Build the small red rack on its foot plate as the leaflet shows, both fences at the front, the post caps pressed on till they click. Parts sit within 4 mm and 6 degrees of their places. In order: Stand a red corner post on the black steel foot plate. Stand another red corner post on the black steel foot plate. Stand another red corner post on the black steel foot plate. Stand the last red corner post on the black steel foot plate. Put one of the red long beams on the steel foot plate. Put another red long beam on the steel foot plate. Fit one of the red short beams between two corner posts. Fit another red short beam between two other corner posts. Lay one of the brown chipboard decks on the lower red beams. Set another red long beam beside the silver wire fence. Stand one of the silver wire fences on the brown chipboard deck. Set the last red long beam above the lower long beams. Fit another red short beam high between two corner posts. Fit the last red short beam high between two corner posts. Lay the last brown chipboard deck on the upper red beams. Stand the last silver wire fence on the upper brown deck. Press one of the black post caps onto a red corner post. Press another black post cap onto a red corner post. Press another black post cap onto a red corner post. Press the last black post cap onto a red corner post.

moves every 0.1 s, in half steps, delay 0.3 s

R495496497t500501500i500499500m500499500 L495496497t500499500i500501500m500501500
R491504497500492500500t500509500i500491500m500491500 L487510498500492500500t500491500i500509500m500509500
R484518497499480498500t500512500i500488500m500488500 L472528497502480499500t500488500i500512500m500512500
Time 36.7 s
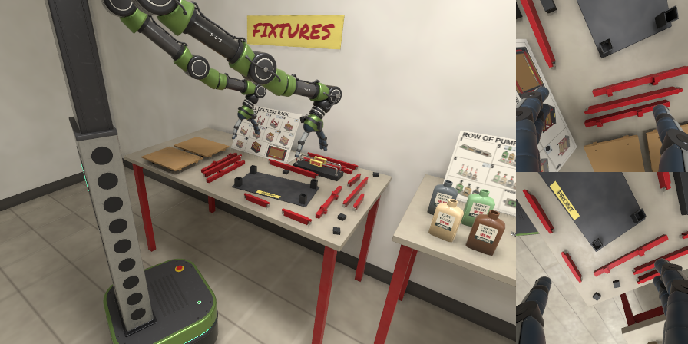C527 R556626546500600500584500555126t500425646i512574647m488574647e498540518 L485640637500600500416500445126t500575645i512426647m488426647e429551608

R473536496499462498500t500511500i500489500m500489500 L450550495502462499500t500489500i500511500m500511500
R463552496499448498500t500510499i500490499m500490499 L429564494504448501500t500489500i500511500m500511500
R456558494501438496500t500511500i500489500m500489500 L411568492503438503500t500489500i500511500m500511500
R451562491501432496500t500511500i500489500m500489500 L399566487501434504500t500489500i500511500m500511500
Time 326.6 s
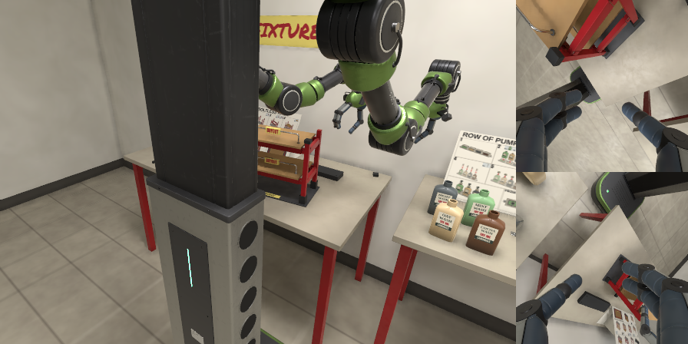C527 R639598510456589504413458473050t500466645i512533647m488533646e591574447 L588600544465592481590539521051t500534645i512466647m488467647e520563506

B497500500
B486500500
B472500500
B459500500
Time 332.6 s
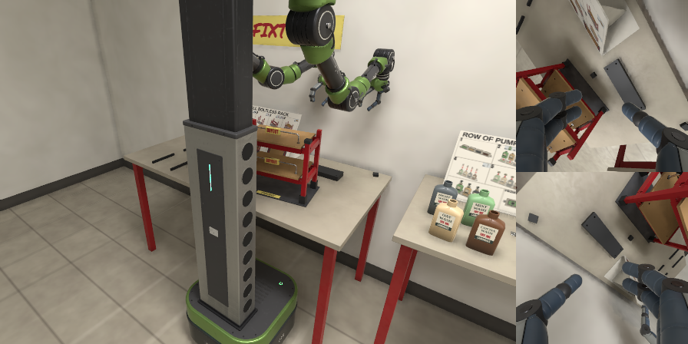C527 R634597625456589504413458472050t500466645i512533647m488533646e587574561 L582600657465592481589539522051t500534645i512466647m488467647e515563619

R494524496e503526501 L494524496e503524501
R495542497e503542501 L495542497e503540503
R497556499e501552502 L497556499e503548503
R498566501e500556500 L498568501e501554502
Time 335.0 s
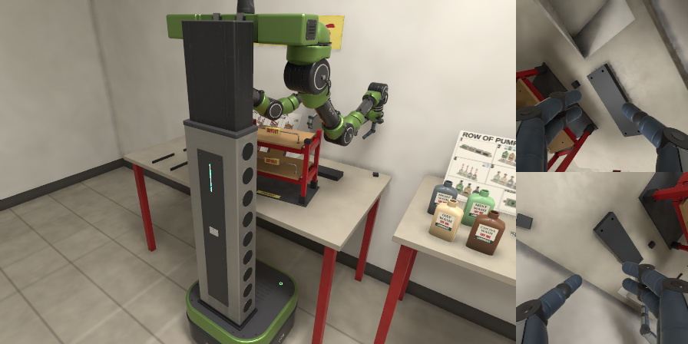C527 R634635625456589504413458472050t500466645i512533647m488533646e587611561 L582637657465592481589539522051t500534645i512466647m488467647e515601619

R539532485494518489500 L497496497501502502500
R565554474490532482500 L497494492
R580570469485542475500 L499494490501504504500
R589582464484546470500 L498494488
R590588466482548466500 L498494488501502504500
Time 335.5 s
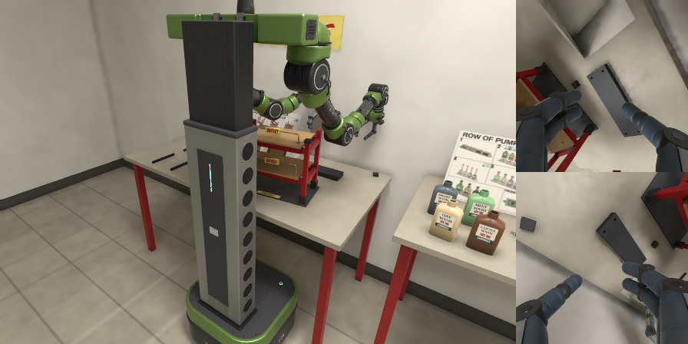C527 R638638624458591504411460478050t500466645i512533647m488533646e588612560 L582637657464591481589539521051t500534645i512466647m488467647e515601619

R583594470484546459500 L498494488500502506500
R573598478486540456500 L501492489500502506500
R553604489488530458500 L501492491500502506500
R533604498490520463500 L502494493
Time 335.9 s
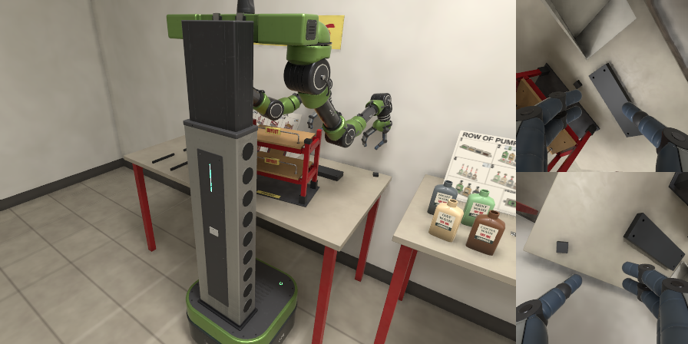C527 R653652618474596505404474505050t500466645i512533646m488533646e588612559 L582637655462591482589541520051t500534645i512466647m488467647e516600618

R515592501494512475500
R505570503
R501542502
R498518501501500496500
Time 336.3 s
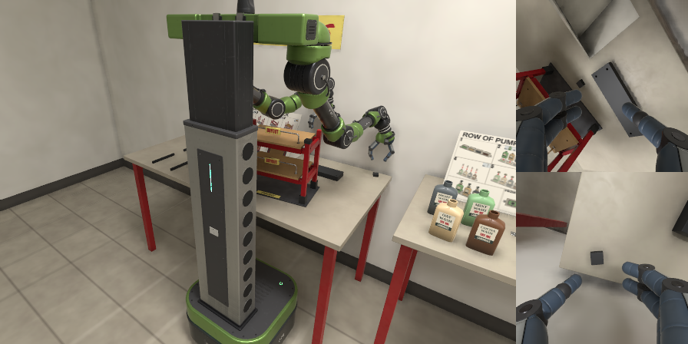C527 R662669616495600500403495522050t500466645i512533646m488533646e585614559 L583636654459590482588544520051t500534645i512466647m488467647e518598618

hold
hold
hold
hold
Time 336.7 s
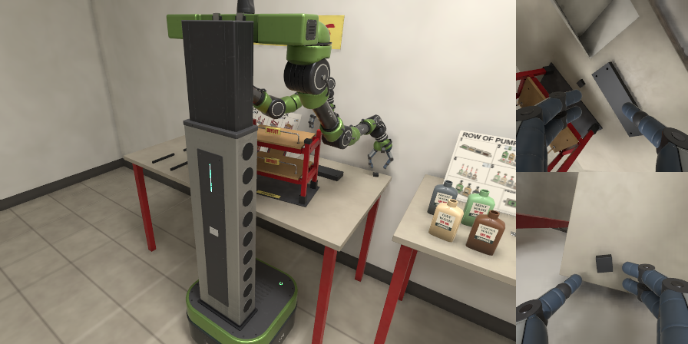C527 R663676617500600500403500524050t500466645i512533646m488533646e585614559 L583636654459589482588544519051t500534645i512466647m488467647e518598618

hold
R493522498t500505500i500495500m500495500
R489546499
R489562499t500505500i500495500m500495500
R491560499t500505500i500495500m500495500
